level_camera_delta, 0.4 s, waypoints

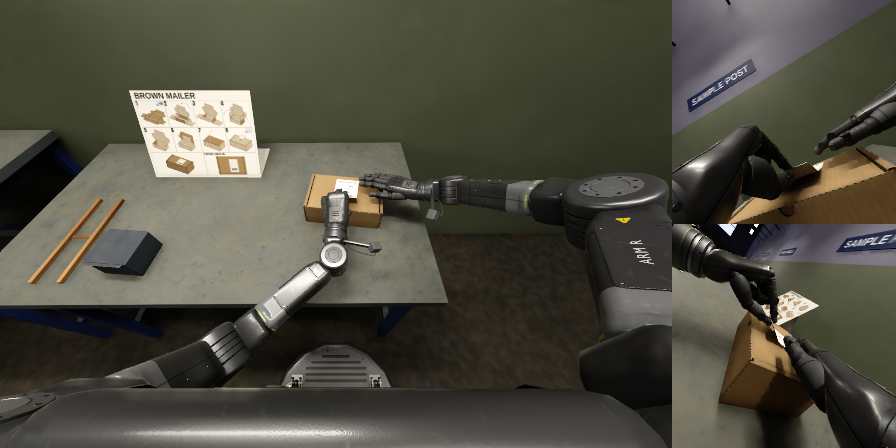R 154 567 506, -39 90 20, -80 -44 41, 29, tips 56 104 74, 27 143 97, 4 153 102, -18 145 98, -39 121 87. L 26 504 477, 13 50 86, 9 85 -51, 0, tips 15 -40 123, 17 -50 125, 6 -45 63, -10 -43 56, -22 -42 51. Base. Head 0 52. Camera 616, 0 80 59, 100 0 0

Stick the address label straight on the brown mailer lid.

R478526503500500500501t500500500i500500500m501499501r500500500l499502496 L500500500t502490497i502511496m500500500r500500500l500500500 B500500500 E499500
